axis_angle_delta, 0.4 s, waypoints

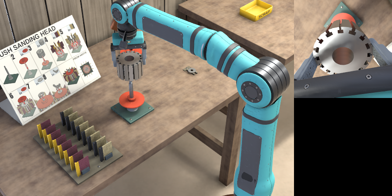R 629 110 1042, 0 0 -100, 51 86 0, 99. Camera -522 830 2025, 62 -43 -65, -59 -81 -3

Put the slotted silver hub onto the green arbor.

position: 0.0 -0.2 -7.5; rotation: 0.96 0.27 -0.12 3.1; gripper: 8.9
